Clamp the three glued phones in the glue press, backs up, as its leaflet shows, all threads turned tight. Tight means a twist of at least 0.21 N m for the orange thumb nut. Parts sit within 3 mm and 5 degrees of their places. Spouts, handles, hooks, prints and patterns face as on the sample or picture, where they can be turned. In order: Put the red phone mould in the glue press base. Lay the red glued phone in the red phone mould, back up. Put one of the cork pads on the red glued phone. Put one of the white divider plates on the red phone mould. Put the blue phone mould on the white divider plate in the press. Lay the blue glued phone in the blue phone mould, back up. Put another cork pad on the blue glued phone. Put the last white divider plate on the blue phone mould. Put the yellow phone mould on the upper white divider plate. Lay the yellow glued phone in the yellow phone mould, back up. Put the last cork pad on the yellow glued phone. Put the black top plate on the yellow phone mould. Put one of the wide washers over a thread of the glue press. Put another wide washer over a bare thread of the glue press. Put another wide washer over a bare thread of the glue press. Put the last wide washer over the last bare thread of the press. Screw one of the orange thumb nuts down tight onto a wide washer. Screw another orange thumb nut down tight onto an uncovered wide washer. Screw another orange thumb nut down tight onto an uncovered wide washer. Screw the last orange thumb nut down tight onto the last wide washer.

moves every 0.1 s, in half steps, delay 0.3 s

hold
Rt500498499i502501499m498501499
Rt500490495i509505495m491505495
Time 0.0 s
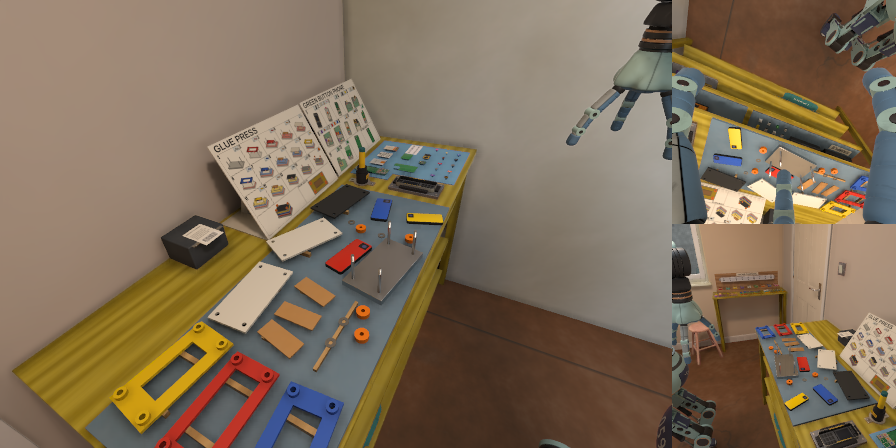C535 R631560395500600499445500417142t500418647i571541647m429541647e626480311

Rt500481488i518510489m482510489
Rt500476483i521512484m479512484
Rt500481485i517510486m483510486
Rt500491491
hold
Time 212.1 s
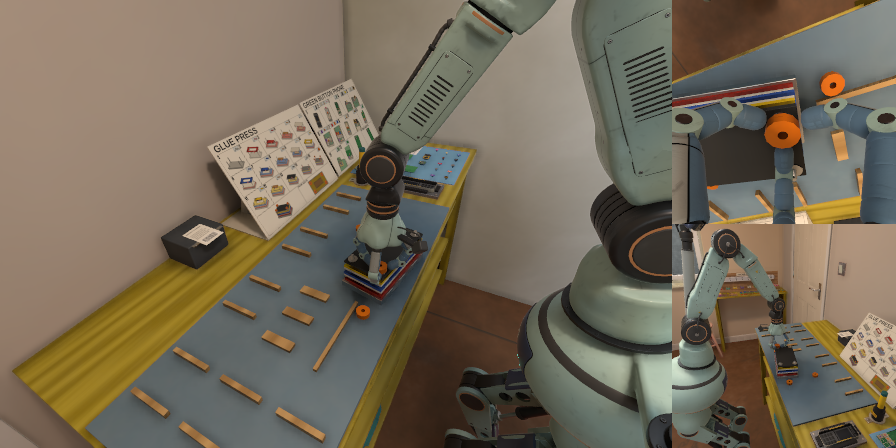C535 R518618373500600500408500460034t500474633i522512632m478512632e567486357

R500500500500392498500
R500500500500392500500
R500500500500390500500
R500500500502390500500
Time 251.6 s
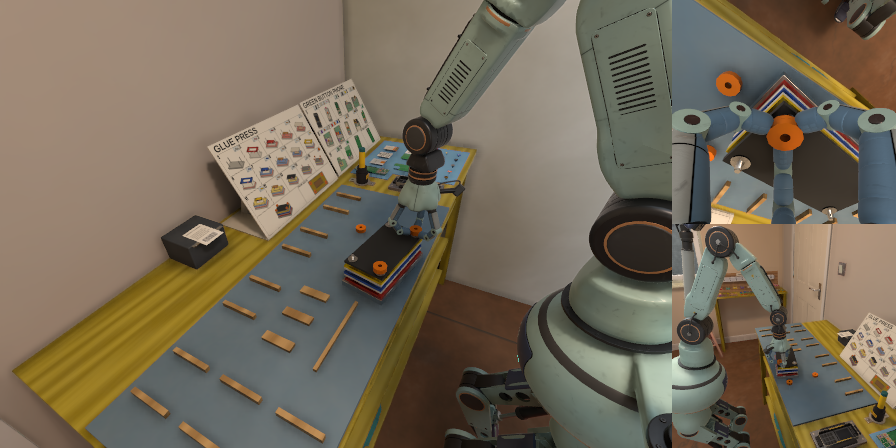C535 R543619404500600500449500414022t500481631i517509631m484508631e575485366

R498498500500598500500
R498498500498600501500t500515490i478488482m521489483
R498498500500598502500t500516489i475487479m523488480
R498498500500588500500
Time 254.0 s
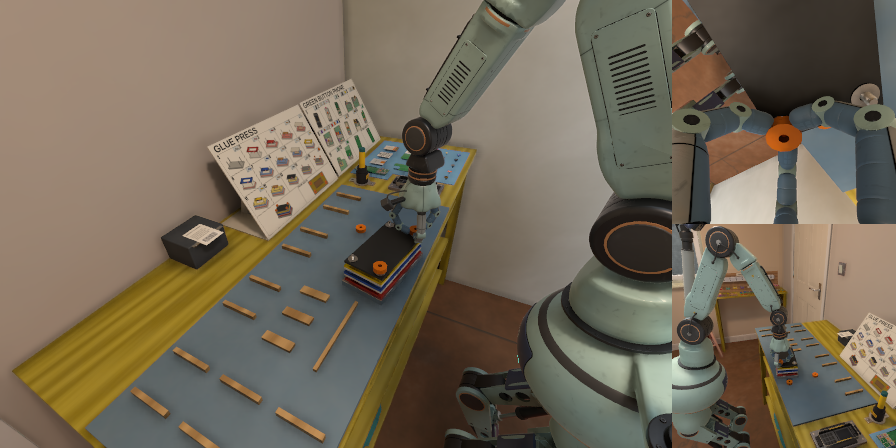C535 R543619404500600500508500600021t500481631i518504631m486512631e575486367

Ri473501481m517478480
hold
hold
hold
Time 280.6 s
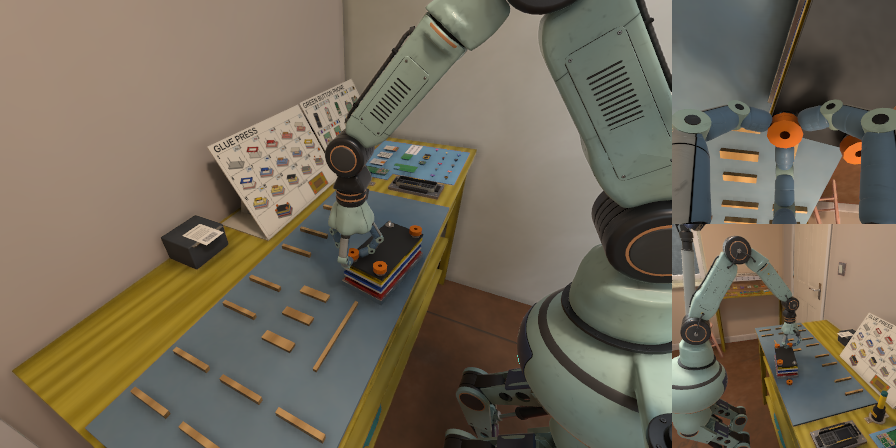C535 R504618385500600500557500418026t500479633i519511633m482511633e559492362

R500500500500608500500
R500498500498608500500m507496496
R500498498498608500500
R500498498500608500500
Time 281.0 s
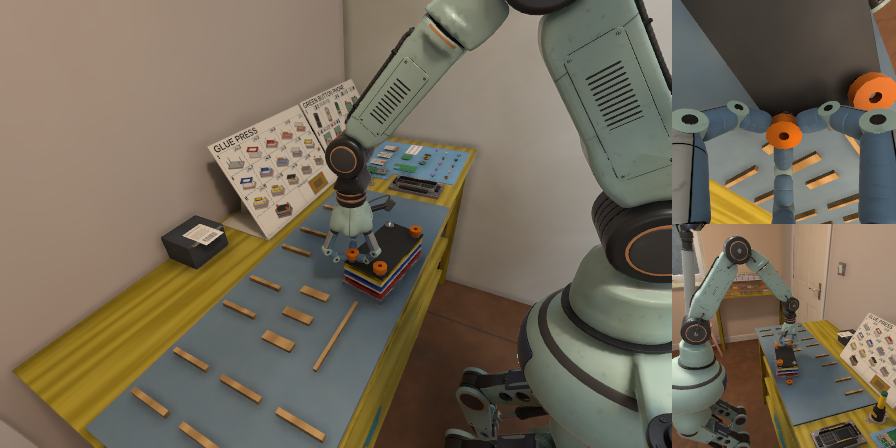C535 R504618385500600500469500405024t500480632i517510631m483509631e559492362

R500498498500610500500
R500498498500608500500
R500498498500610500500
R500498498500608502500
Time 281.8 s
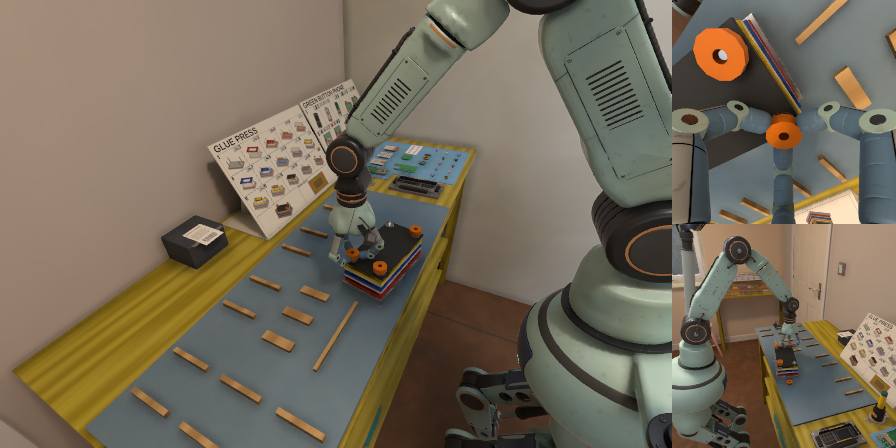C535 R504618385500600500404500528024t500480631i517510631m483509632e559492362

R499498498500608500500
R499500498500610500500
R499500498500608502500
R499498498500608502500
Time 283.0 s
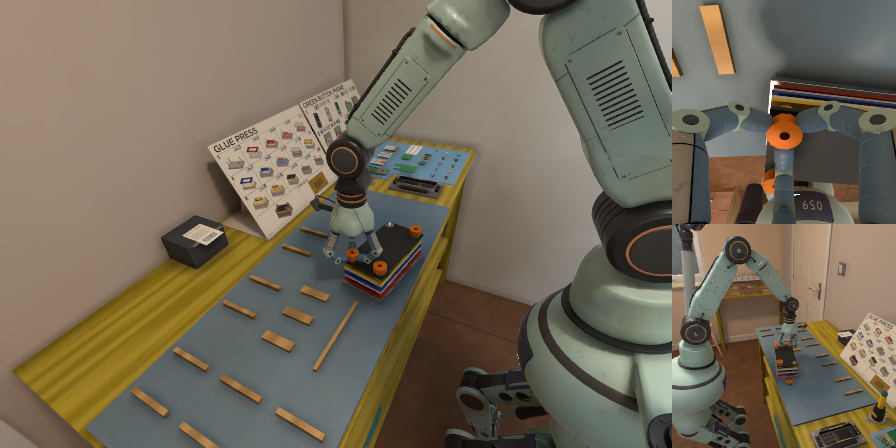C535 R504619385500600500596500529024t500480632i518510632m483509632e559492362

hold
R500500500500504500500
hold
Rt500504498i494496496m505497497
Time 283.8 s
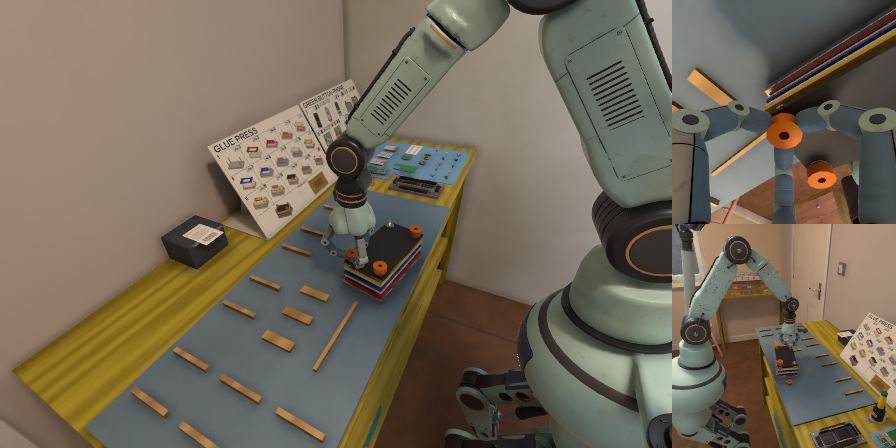C535 R504619384500600500598500480024t500480632i518509632m483509632e559492362

R500500502500434500500
R500500502500406500500m498501500
R500500500502394500500i501501500m498501500
R500500500502392500500
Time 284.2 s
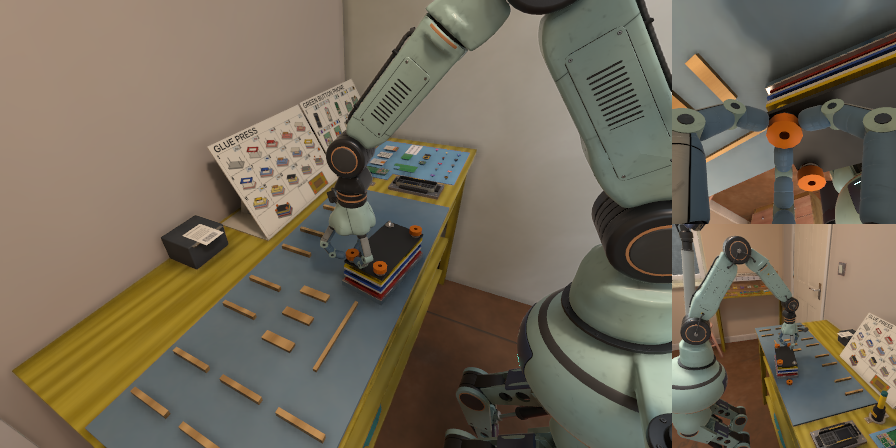C535 R504619384500600500600500502031t500476632i521511632m481511632e559492362

R500500500500392500500
R500500500500390500500
R500500500502390500500
R500500500502392500500
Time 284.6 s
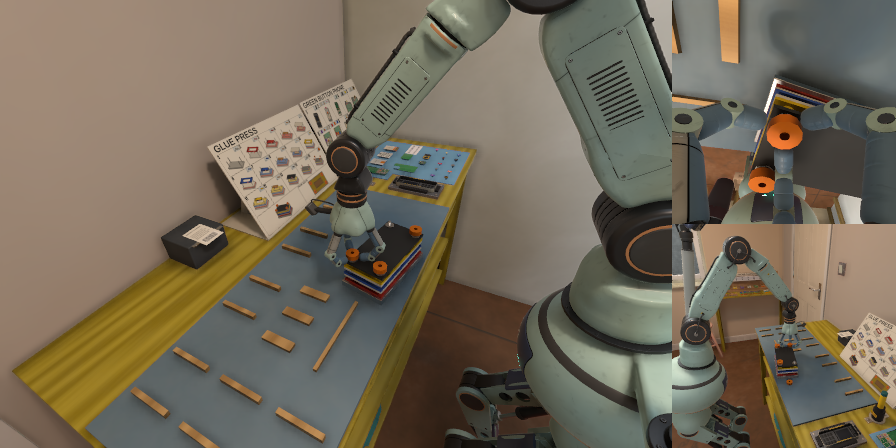C535 R504618385500600500569500572034t500475632i522512632m479512632e559492362

R500500500500392500500
R500500502500392498500
R500500502502392500500
R500500500502392500500
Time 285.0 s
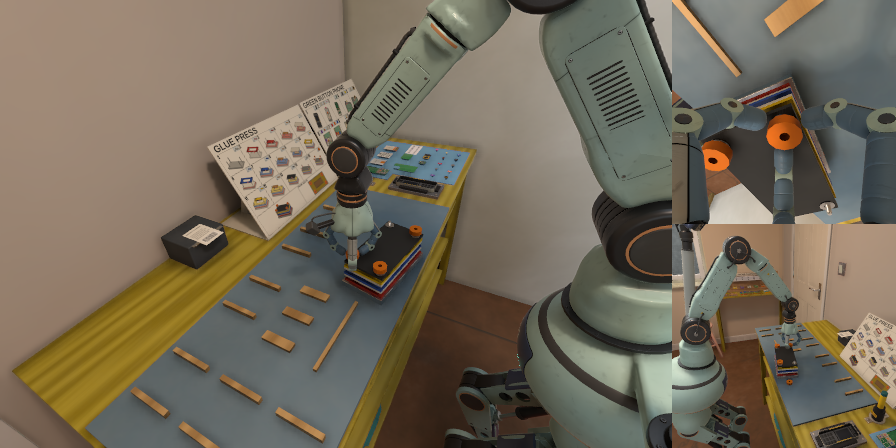C535 R504619385499600500494500600034t500475632i522512632m478512632e559492362

R500500500500390500500
R500500500500392498500
R500500500502392500500
R500500500500390500500
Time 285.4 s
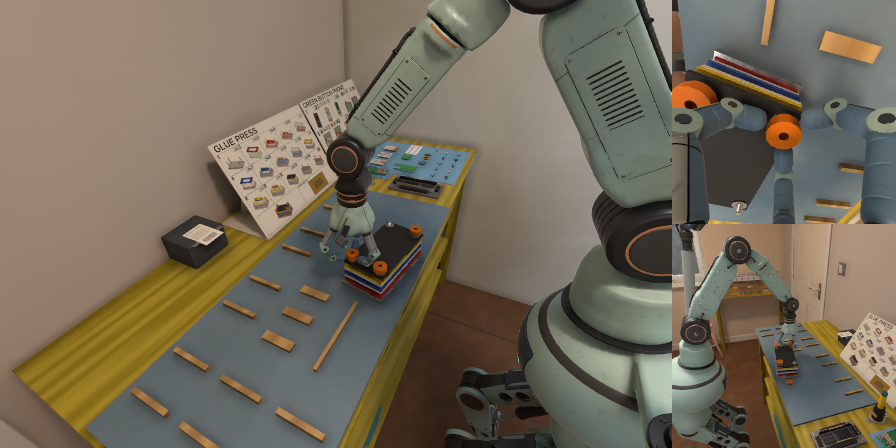C535 R504618385500600500416500555034t500475632i522512632m478512632e559492362

R500500500500392500500
R500500502502392500500
R500500500502392500500
R500500500502390499500
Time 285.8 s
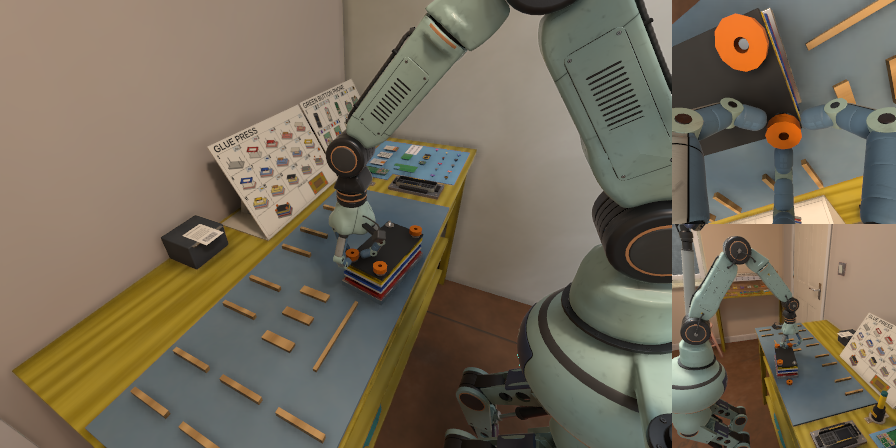C535 R504618385500600499401500487034t500475632i522512632m478512632e559492362

R500500500500392498500
R500500500500392500500
R500500500500392500500
R500500500502392500500
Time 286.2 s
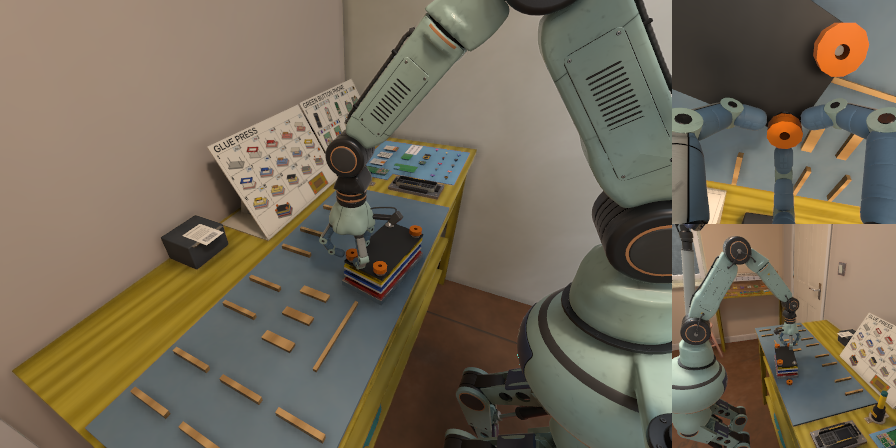C535 R504618385500600500451500413034t500475632i522512632m478512632e558493362

R500500500502392500500
R500500500500390500500
R500500500500392500500
R500500500502400500500
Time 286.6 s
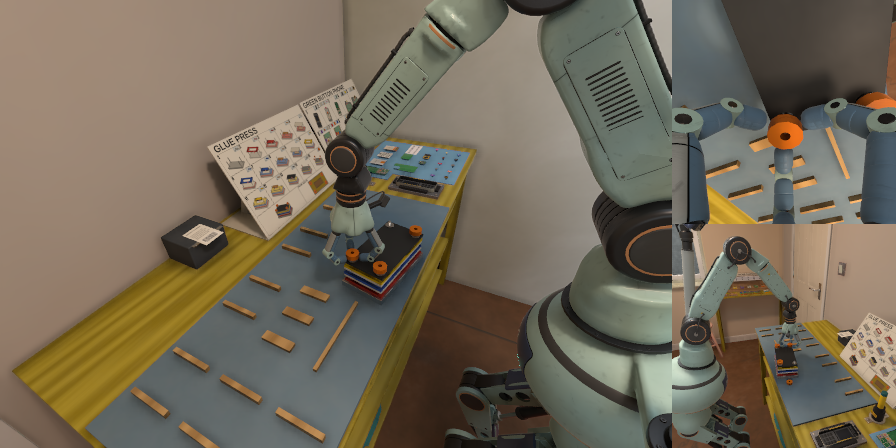C535 R504619385500600500530500405034t500475632i522512632m478512632e558493362

R500500500502436500500
hold
hold
hold
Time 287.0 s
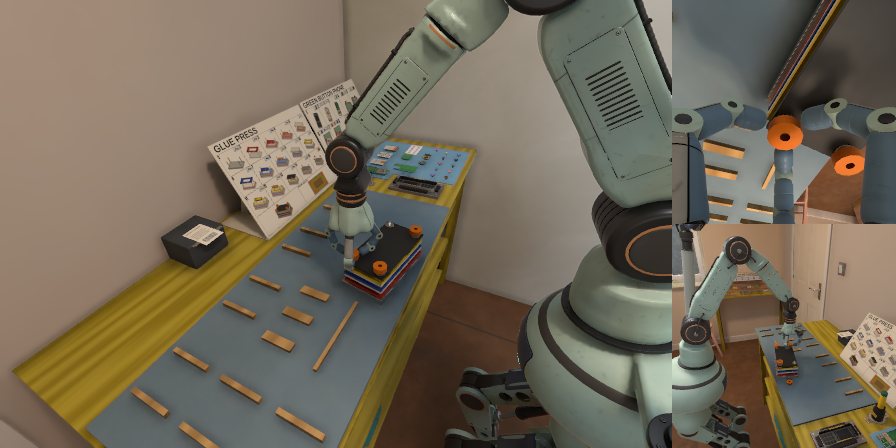C535 R504619385500600500583500445034t500475632i522512632m478512632e558493362

R500500500500502500500t500506500i496498500m504498500
R500500500500508500500
R500500500498520500500i496498500
R500500500498536500500t500503500i498499500m500500501
R500500500500562500500t500501498i495498497m505497497
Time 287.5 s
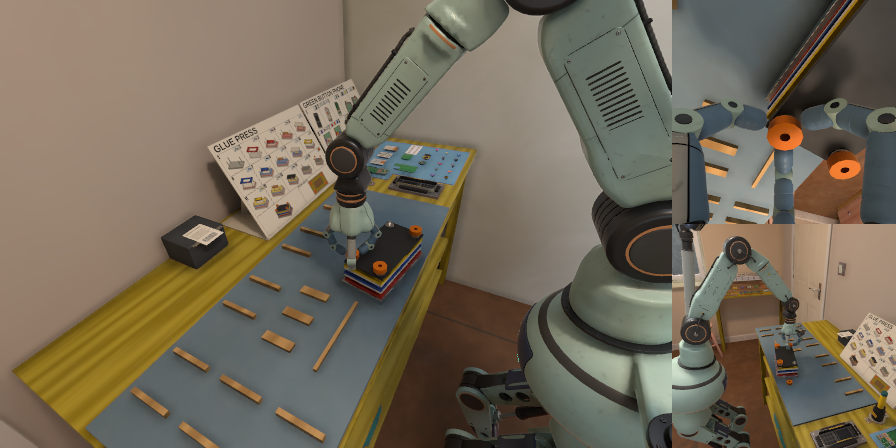C535 R504619385500600500584500445033t500476632i521512632m479512632e558493362

R500500500500584500500t500509493i484492489m515491489
R500500500500594500500t500516488i476487480m523486480
R500500502500598500500t500517488i475487478m524485479
R498498501500598500500i476487479
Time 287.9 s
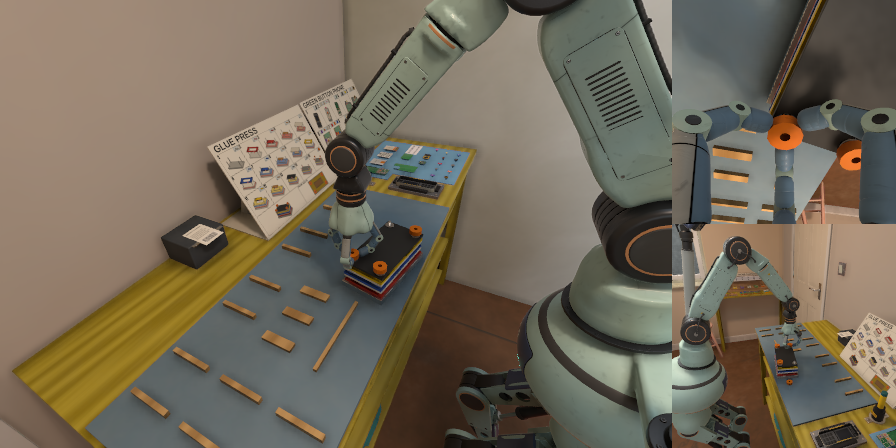C535 R504618385500600500565500424026t500481632i519510633m481511633e558493362

R500496502498598500500i477487480m522485481
R500496502498598501500
R500498502500598500500m521485481
R500498502500598500500
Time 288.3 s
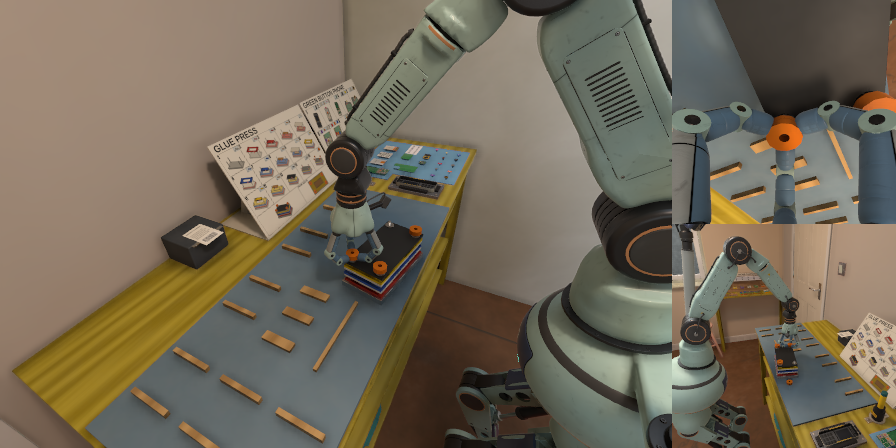C535 R504619385500600500489500401022t500482630i517509631m484511630e558493362

R498496501500598500500
R500498502498598501500
R500498502498596501500
R500498502500588500500
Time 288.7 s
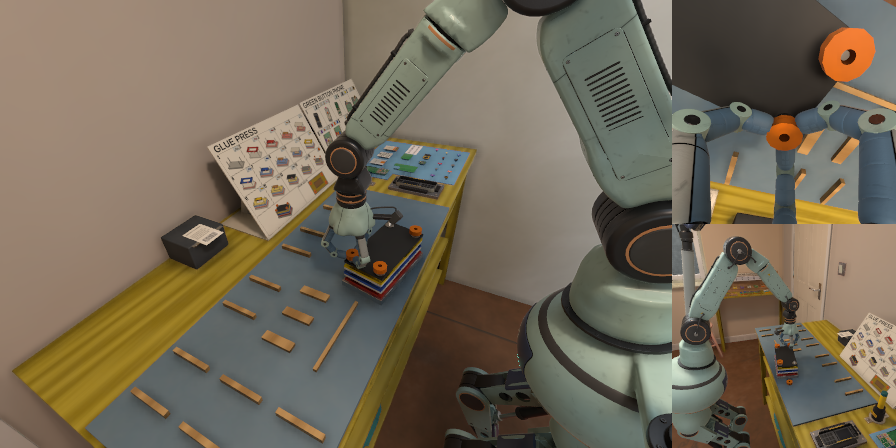C535 R504619385500600500425500434022t500482630i517509631m484511631e558493362

R498498501500574500500
R498496501500562500500
R500498502500554500500
R500498502500550502500i475489480m520484481
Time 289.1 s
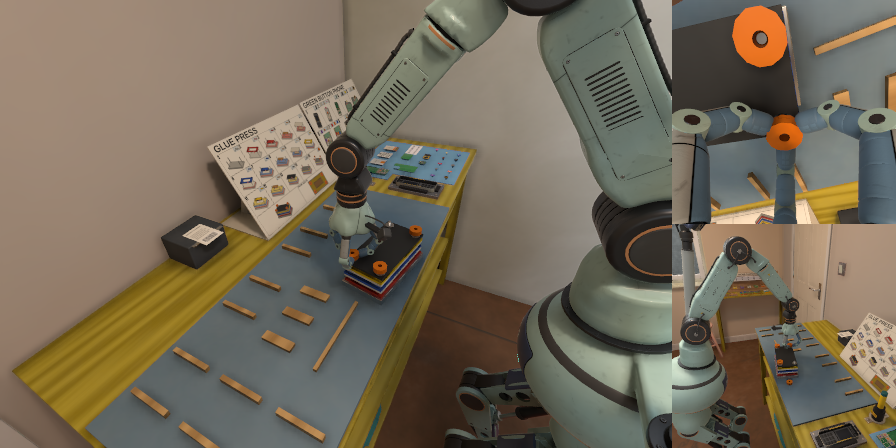C535 R504619385500600500401500489022t500482630i518509631m485511630e558493362

R498496500500548502500
R498496500500546500500
R498498501498546500500m519483481
R498498501500546502500
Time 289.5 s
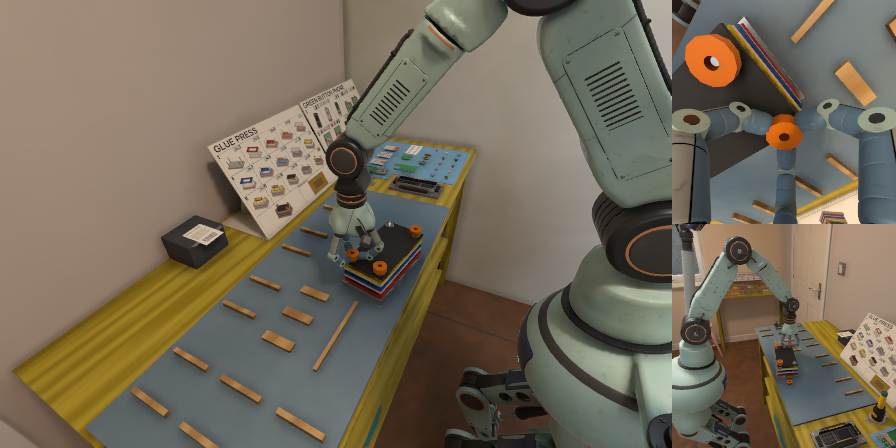C535 R504619385500600500405500531022t500481631i518508631m486511630e558493362

R498496501500544502500
R498496500500534500500
R498498500500524500500m518482481
R498498501500518500500
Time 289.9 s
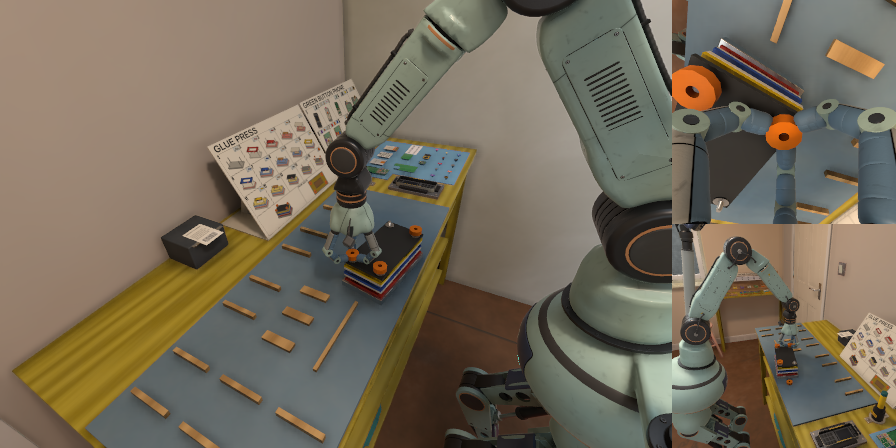C535 R504619385500600500424500565022t500481631i518508631m485511630e558493362

R498496501500516500500
R498496500500516500500
R498498500500516500500
R498498500500516500500
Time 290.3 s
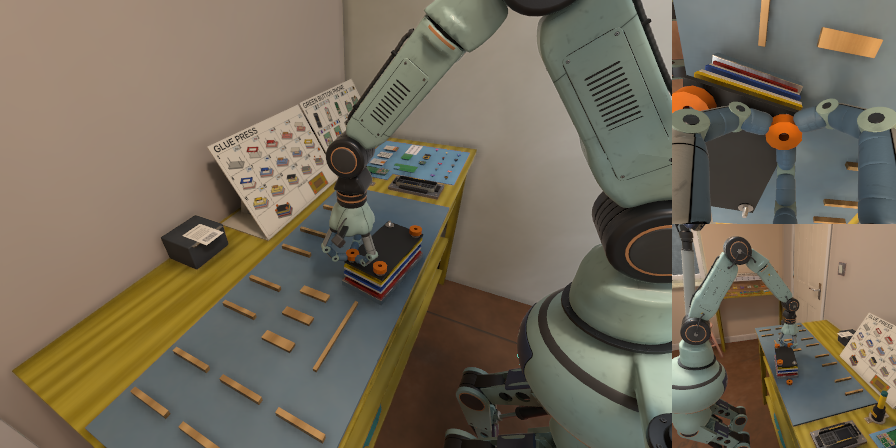C535 R504619385500600500435500576022t500481631i518507631m485511630e558493362

R500500500500494500500i474491480m517481481
hold
hold
hold
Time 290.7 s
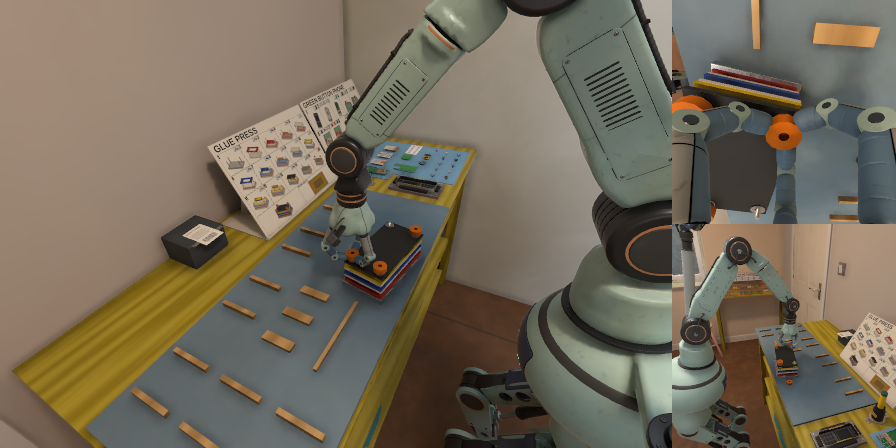C535 R504619385500600499444501583022t500481631i518507631m485511630e558493362

hold
R500500500500522500500
R500500500500540500500i475491481m518481482
R500500500500532500500
hold
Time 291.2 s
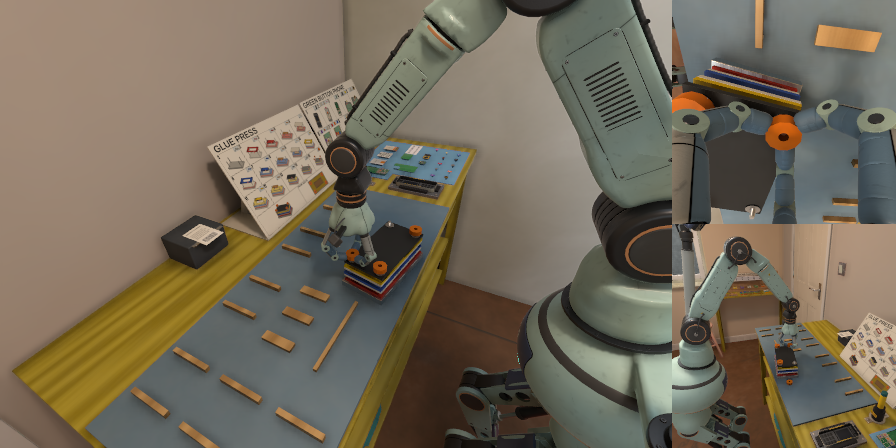C535 R504619385500600499439501579022t500481631i517508631m485510630e558493363

Rm517480481
hold
Rt500514492i481492487m516486486
R500500500500498500500t500505497i492497496m505494496
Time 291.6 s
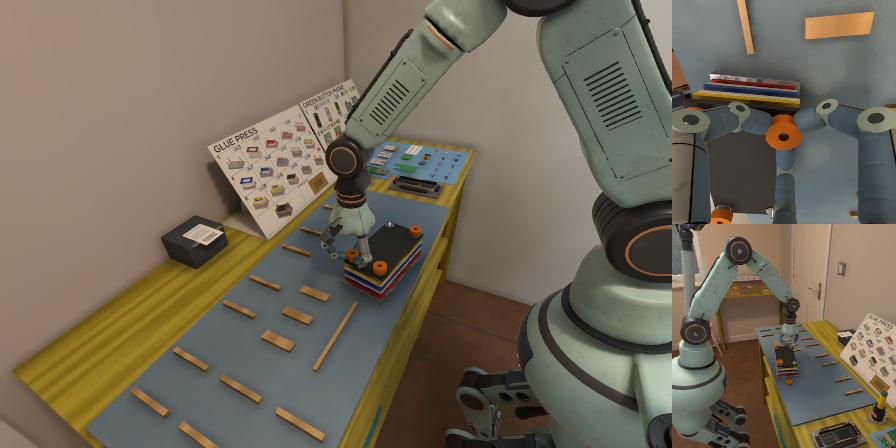C535 R504619385501600499455501589022t500481631i518508631m485510630e558493363

R500500500500496500500t500499500i500501500m499500500
R500500500500494500500t500497500i501502500m497501500
R500500500500492500500t500495500i503502500m496502500
Rt500491501i506506500m491503501
Rt500492501i507506500m491503501
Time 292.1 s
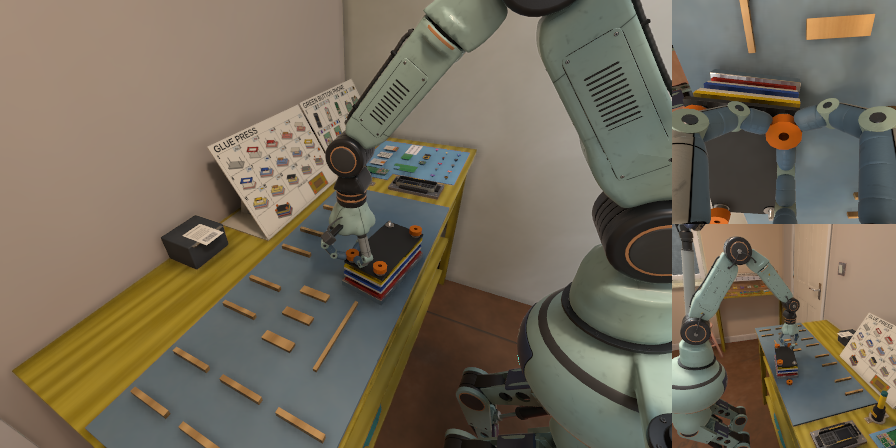C535 R504619385500600499452501588025t500479631i520508632m484512631e558493363

Rt500495501i504505501m494502501
Rt500499501
R500496500
R500476500
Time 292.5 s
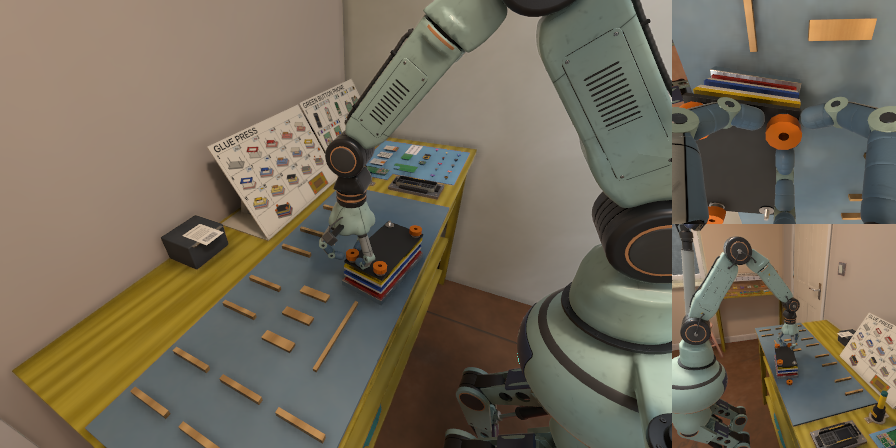C535 R504619385500600499450501586039t500472632i524513632m477514632e558493363

R505456505502496500500
R527454525502476500500
R551460547500450500500
R559472555500430500500
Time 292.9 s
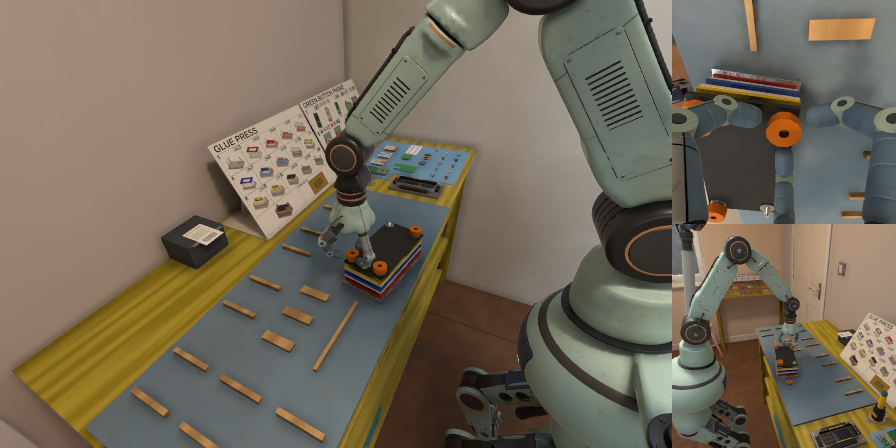C535 R504615385500600499449501586043t500470633i526515633m475515632e561491361

R559484555500418500500
R556490552500412498500
R552492549502410499500
R553494547502410499500
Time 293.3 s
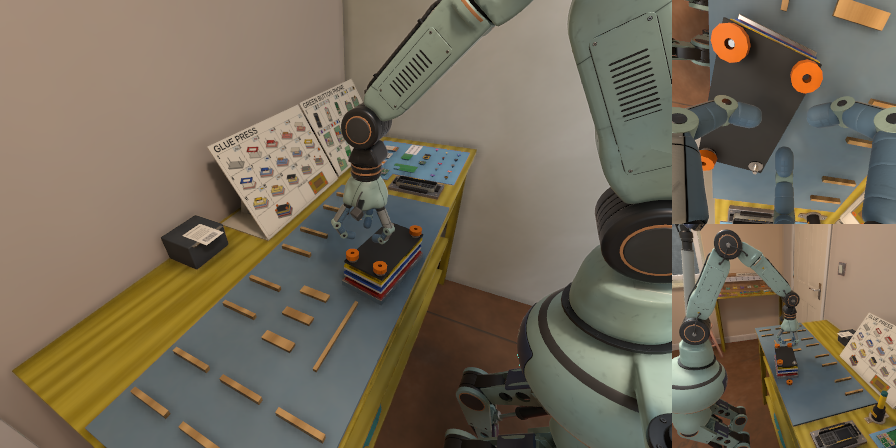C535 R513608393500600500424500565043t500470633i526515633m475515632e569487362

R552494549502410500500
R552496549502410500500
R556502552502410499500
R559514555502412499500
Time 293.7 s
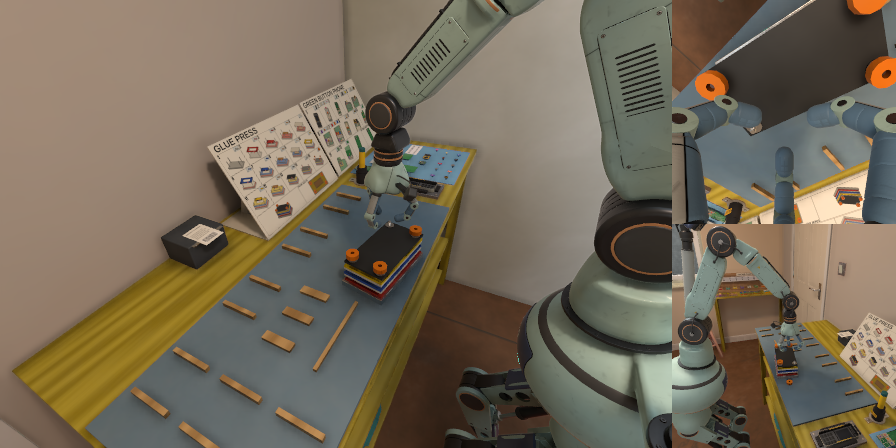C535 R527606405500600499400500496043t500470633i526515633m475515632e575485364

R561528557502420499500
R547550546502446499500
R530570530500474498500
R515574514500490500500
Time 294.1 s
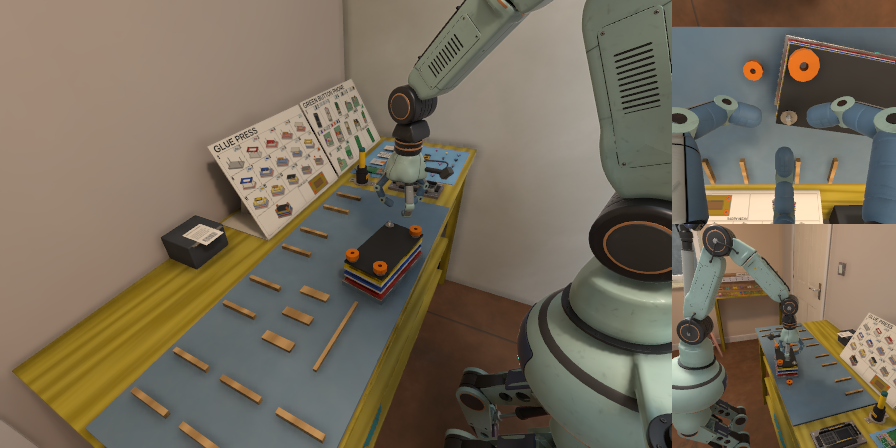C535 R539608417499600499424499435043t500470633i526515633m475515632e577486368

R505566503502498500500
R500552498
R499538498
R500520500
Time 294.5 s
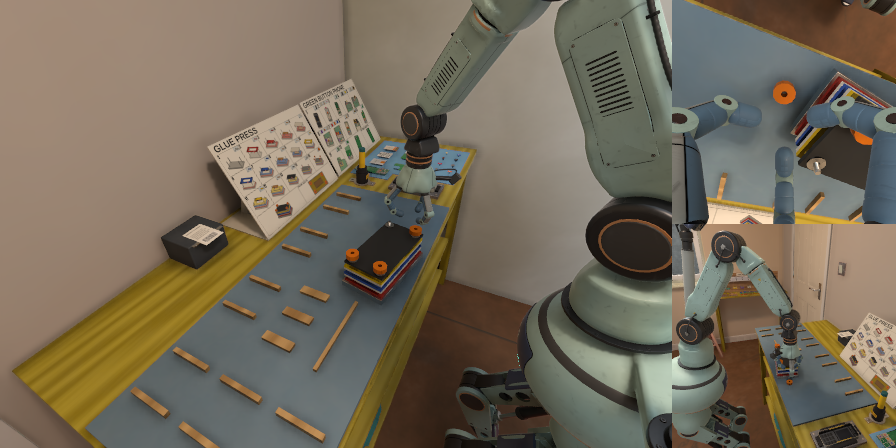C535 R545620422500600499437499422043t500470633i526515633m475515632e573490376

hold
hold
hold
R498512500
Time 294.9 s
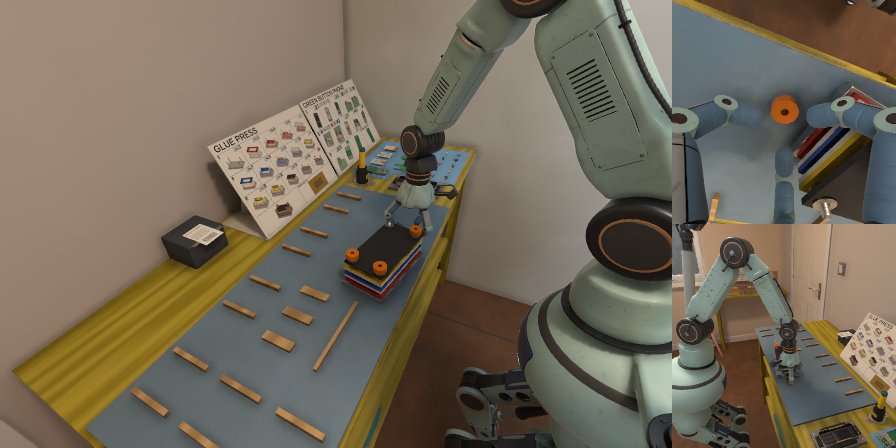C535 R545629422500600500437500422043t500470633i526515633m475515632e570494381

R499526498
R499534498
R499534498
R500528500
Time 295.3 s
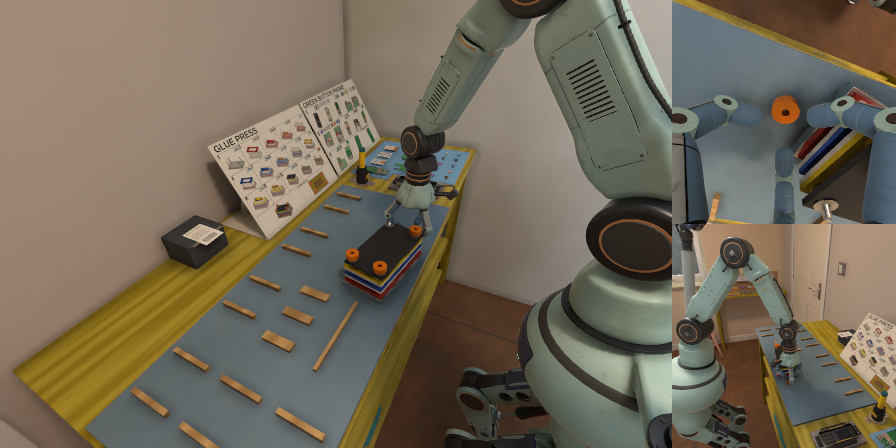C535 R545631422500600500437500422043t500470633i526515633m475515632e569495382

R500522500
R500512500
R500504500
hold
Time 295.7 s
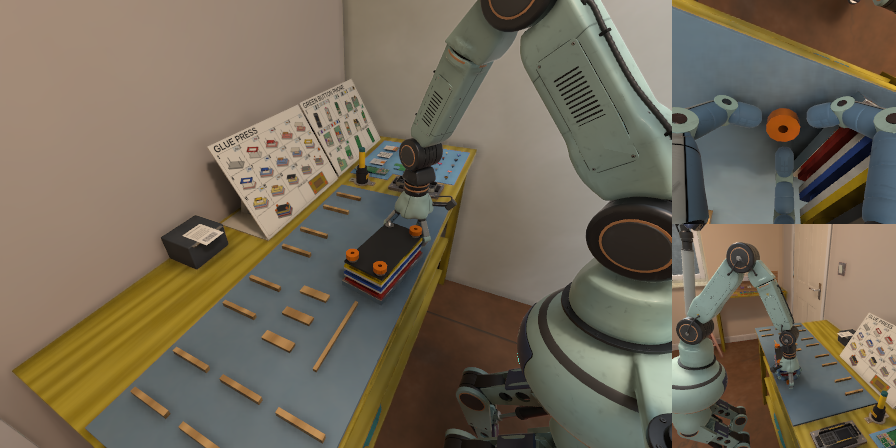C535 R545637422500600500437500422043t500470633i526515633m475515632e566499386

hold
Rt500513500i490494500m509494501
hold
Ri489494500m510494500
Rt500499499i498499499m502499499
